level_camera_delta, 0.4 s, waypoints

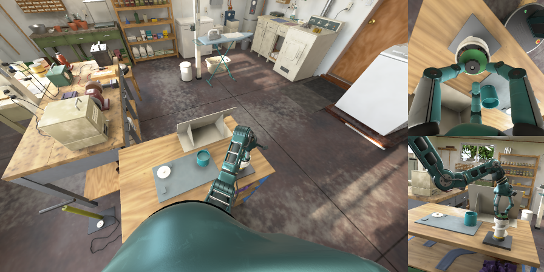R 227 688 421, 0 100 0, -83 0 -56, 45, tips 0 -32 153, 26 15 153, -26 15 152. Base. Camera 1713, 0 78 63, 100 0 0

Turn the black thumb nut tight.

R505501470500501500501t500500499i500500500m499500500 B500500499
